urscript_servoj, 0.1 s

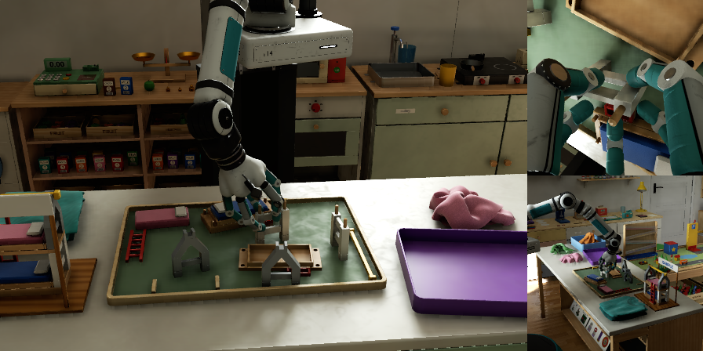R joints 35 62 75 26 59 96, 586 -253 72, 2 43 -90, -84 -48 -25, 46, tips 0 -30 147, 29 -10 147, 19 25 147, -18 25 147, -30 -10 147. Torso joints 697. Base. Camera 1607 -716 703, -82 37 -43, 41 91 0
servoj([0.6092, 1.0903, 1.3124, 0.4454, 1.0312, 1.6809])
rq_move(181)
set_thumb([0.000, -0.030, 0.147])
set_index([0.029, -0.010, 0.147])
set_middle([0.019, 0.025, 0.147])
set_ring([-0.018, 0.025, 0.147])
set_little([-0.030, -0.010, 0.147])
set_torso([0.697])
set_base([0.000, 0.000, 0.0000])

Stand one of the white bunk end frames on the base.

servoj([0.6075, 1.0924, 1.3168, 0.4486, 1.0236, 1.6781])
rq_move(215)
set_thumb([0.000, -0.019, 0.147])
set_index([0.019, -0.006, 0.147])
set_middle([0.012, 0.015, 0.147])
set_ring([-0.011, 0.015, 0.147])
set_little([-0.019, -0.006, 0.147])
set_base([0.000, 0.000, 0.0001])
